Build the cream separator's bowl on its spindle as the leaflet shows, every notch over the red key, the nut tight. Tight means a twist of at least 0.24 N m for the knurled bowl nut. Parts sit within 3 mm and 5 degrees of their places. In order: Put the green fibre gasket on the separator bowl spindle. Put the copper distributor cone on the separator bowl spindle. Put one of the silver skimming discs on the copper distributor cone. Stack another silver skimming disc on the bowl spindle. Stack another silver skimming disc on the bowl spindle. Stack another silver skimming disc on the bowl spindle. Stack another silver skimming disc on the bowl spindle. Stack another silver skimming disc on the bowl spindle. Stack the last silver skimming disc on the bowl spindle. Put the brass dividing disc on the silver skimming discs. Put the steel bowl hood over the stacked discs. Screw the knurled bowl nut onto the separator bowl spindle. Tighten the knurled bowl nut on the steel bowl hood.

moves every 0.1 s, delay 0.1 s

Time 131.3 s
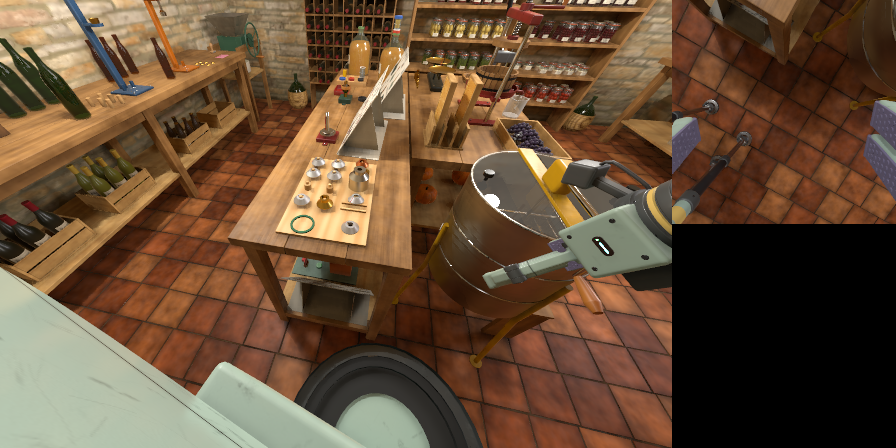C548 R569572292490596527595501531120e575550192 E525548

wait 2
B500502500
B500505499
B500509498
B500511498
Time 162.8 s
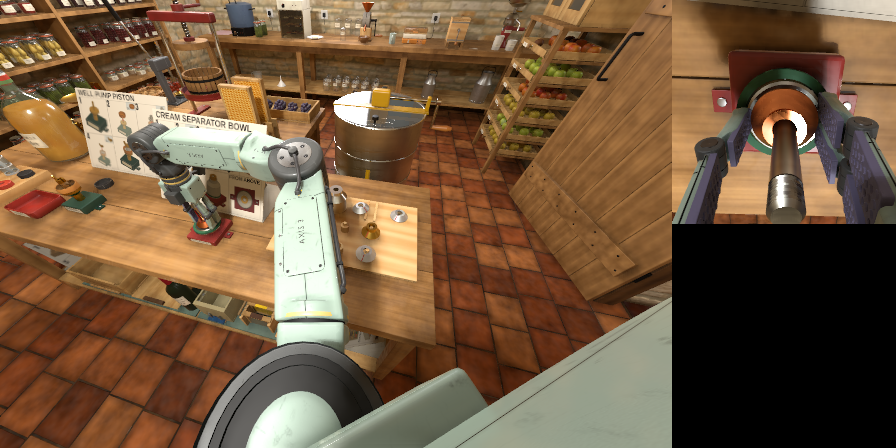C548 R402626368500600501598500478052e486562335 E478548

hold
hold
hold
hold
R500491500
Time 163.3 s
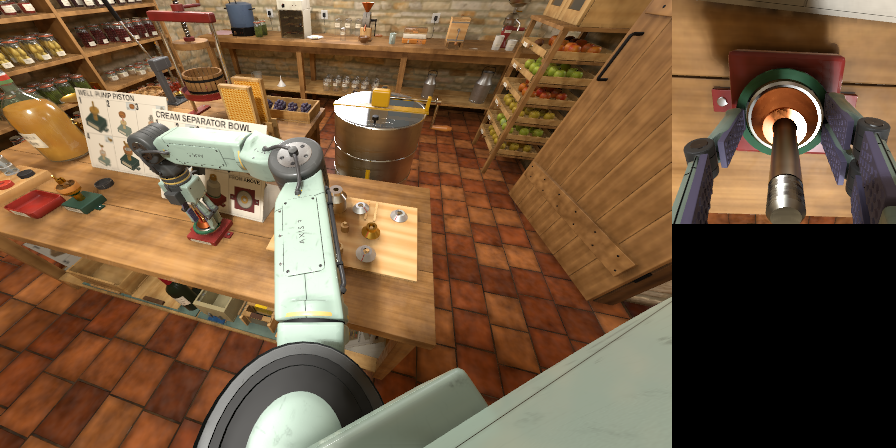C548 R402626368500600501598500479061e486562335 E478548

R500479500
R500464500
R500455500501500501504
R501455500504496503500
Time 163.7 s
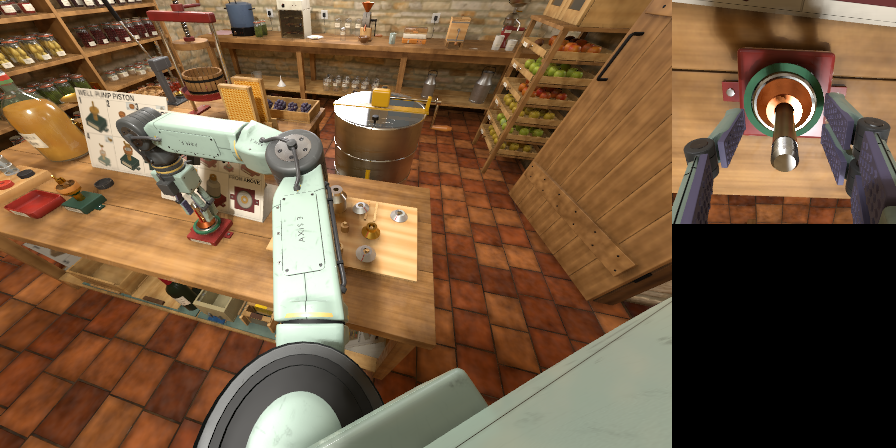C548 R402612368499600502598501479062e486555334 E478548

R502465501508492505500
R503479502512490506500e524489498
R504492502513489507500
R511498500512487506500
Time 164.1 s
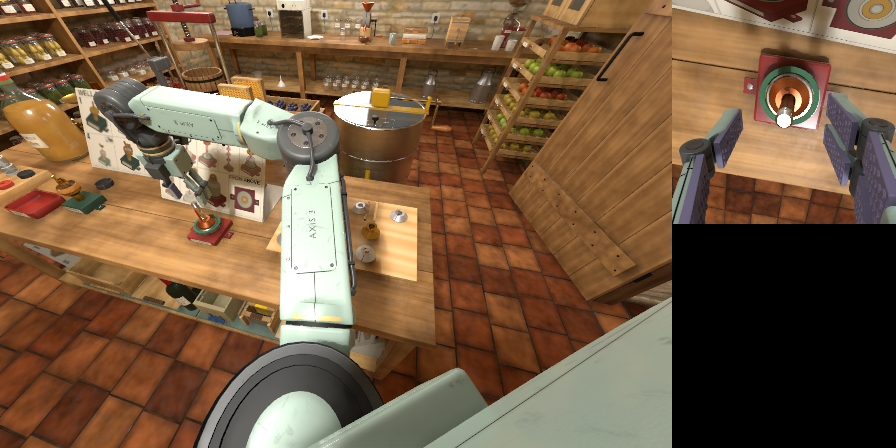C548 R403603368490598516599511493065e495550332 E478548

R522498498511485504500
R536498494509485500500
R548499492506484496500
R554502490503485494500
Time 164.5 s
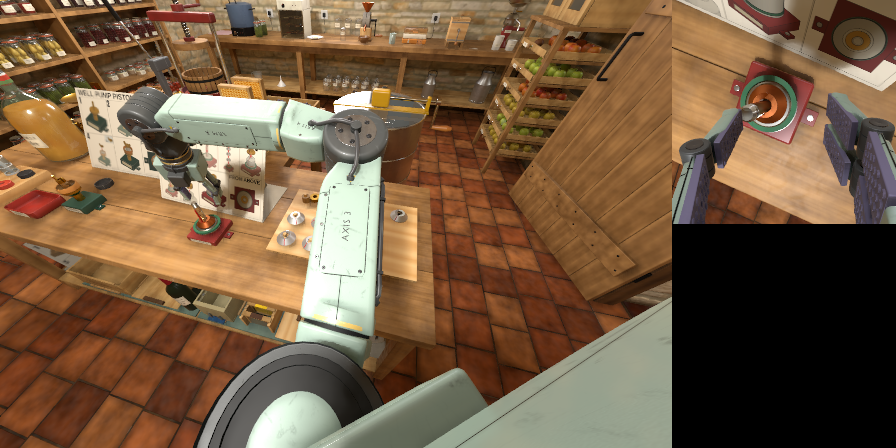C548 R417602366484595527598511517065e514548329 E478548

R555506489501487493500
R554512488500489494500
R553518488500490495500
R552525489501491497500
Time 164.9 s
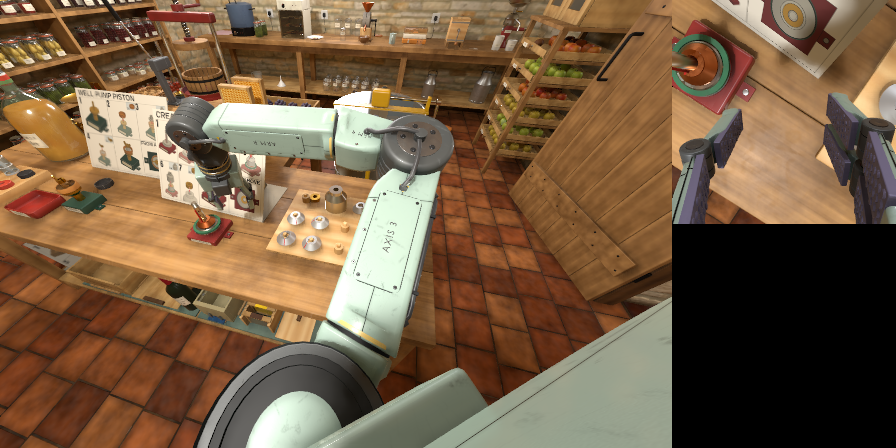C548 R440606361487596527594503534065e535549322 E478548

R549528490501492498500
R546529490500493498500
R541526490500494499500
R532520492500496499500
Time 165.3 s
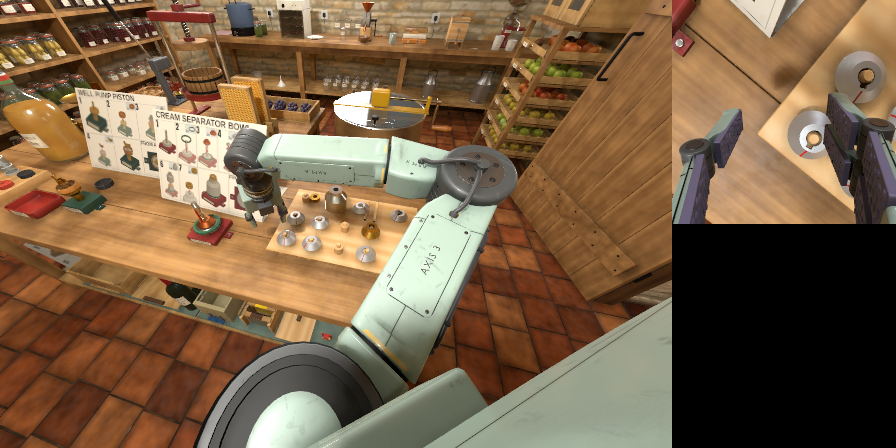C548 R457617357486595527590501543065e549555314 E478548

R521513495500498499500
R510507498500499499500
hold
hold
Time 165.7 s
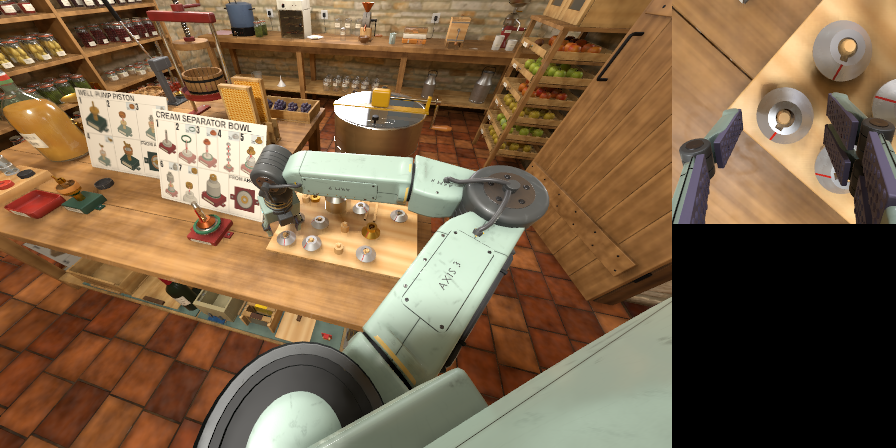C548 R465621355486595527589500547065e558558308 E478548

hold
R500508500
R501517500
R501521500
R501520499
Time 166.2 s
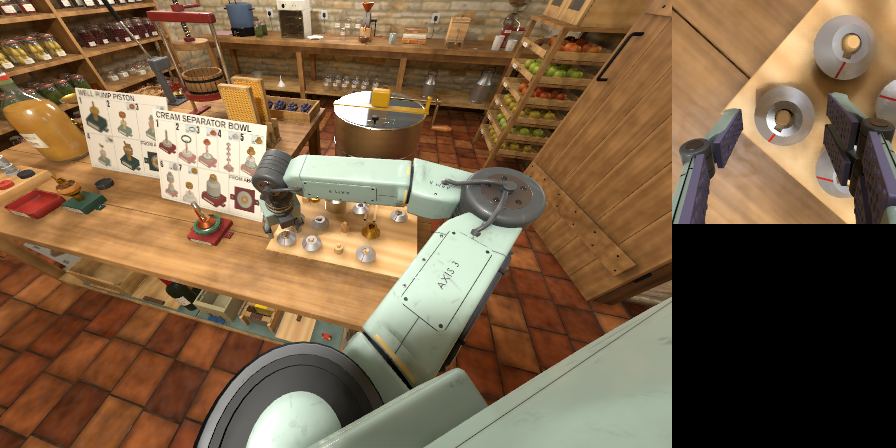C548 R465625355486595527589500546065e558560308 E478548

R500516499
R500509500
R500504500
hold
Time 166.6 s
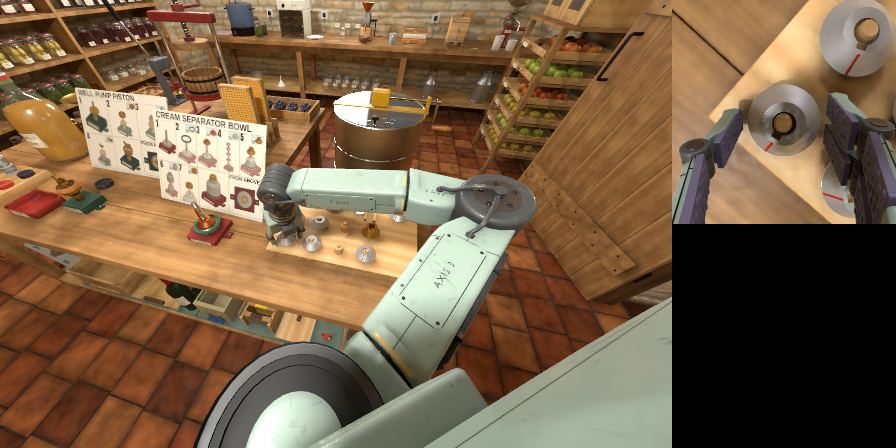C548 R465631355486595527589500546065e558563309 E478548

hold
R500500500500500500485
hold
hold
hold
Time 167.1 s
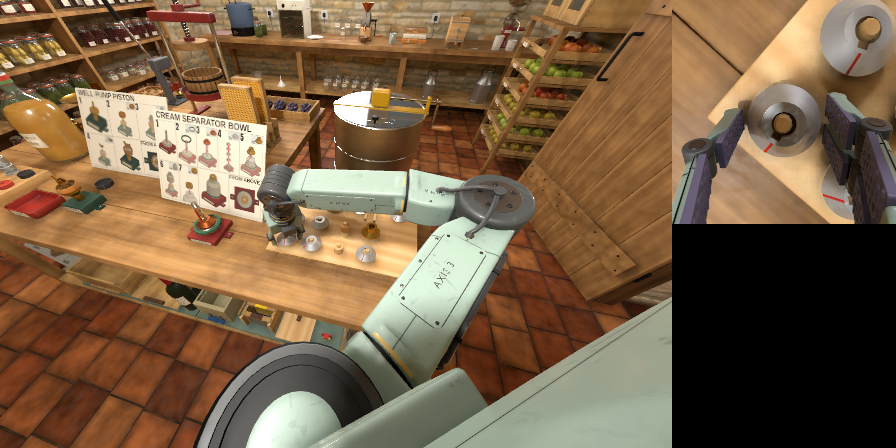C548 R465632355486595527589500546057e558563309 E478548

hold
hold
hold
hold
R500491500
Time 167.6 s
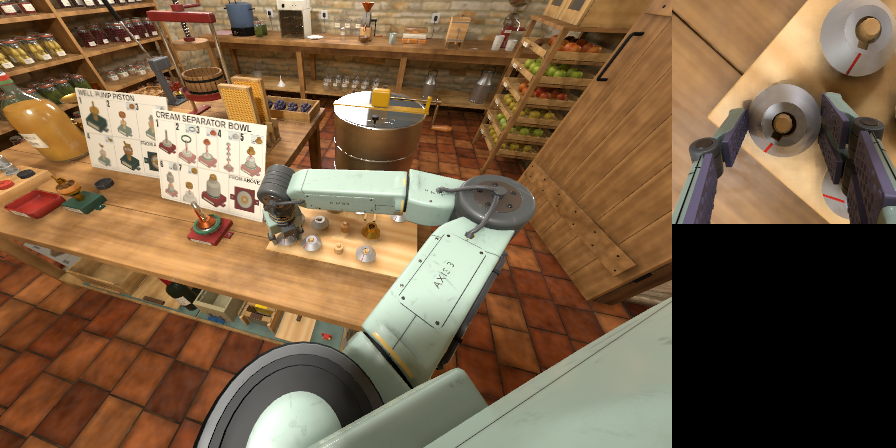C548 R465632355486595527589500546056e558563309 E478548

R498480500
R490470502500501500500
R478465504500502500500
R464468507500503500500
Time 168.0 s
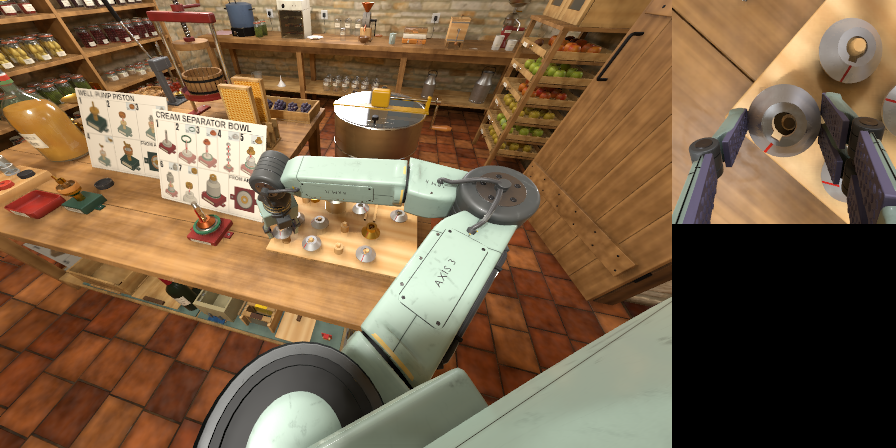C548 R462622356486595527589500545056e557559309 E478548

R454472508500503500500
R450477509500504500500
R449477509500504500500
R449476509501504500500e450489522
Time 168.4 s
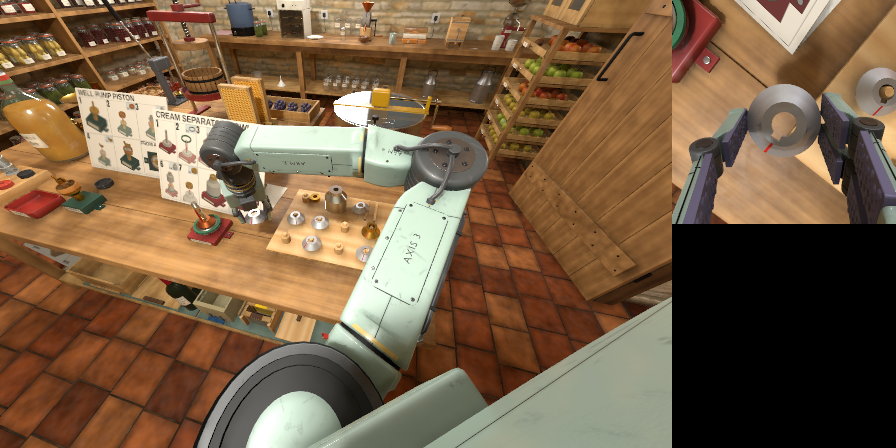C548 R440610360489596527592500540056e535550322 E478548

R451478509501504500500e452493518
R449481509501504501500e449506520
R446487509501504501500e446509518
R449496509501504500500
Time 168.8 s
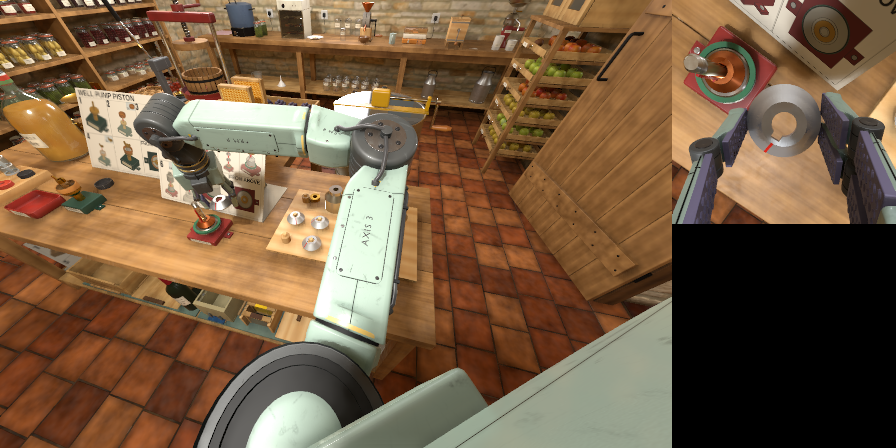C548 R419602364490596528594500534056e513551330 E478548

R453502508501504500500
R464505507501503501500
R477506505501502501500
R490504503
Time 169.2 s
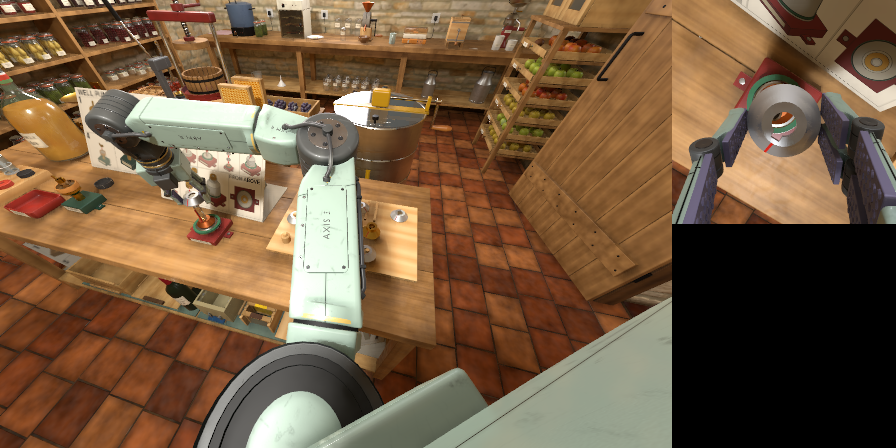C548 R404602366492595529595499530056e499551333 E478548

R497502501
hold
hold
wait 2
R500506499
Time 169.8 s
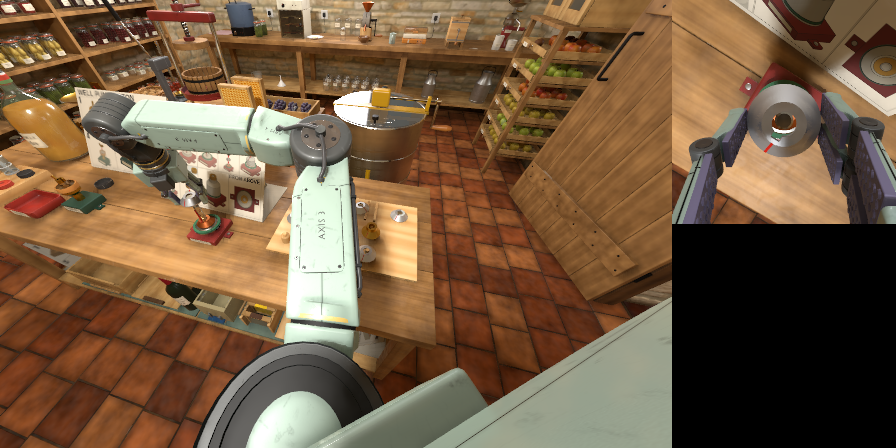C548 R402603367491595529595500530056e496552333 E478548

R500513499
R500516500
R500516500499500500500
R500515500
